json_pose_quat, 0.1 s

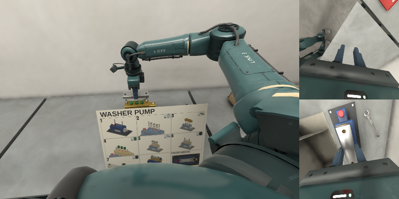R 502 -191 205, 0 0 -100, 90 -43 0, 34. L 468 372 270, 0 1 -100, 100 0 0, 28. Base. Head -30 45. Camera 100 -40 588, 61 -35 -71, -50 -87 0
{"right": {"position": [0.502, -0.191, 0.205], "rotation": [0.000, 0.846, 0.534, -0.002], "gripper": 0.034}, "left": {"position": [0.468, 0.372, 0.270], "rotation": [0.003, -0.707, -0.707, -0.001], "gripper": 0.028}, "base": [0.000, 0.000, 0.000], "head": [-0.519, 0.784]}

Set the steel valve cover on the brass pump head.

{"right": {"position": [0.495, -0.189, 0.202], "rotation": [-0.001, 0.846, 0.534, -0.003], "gripper": 0.000}}
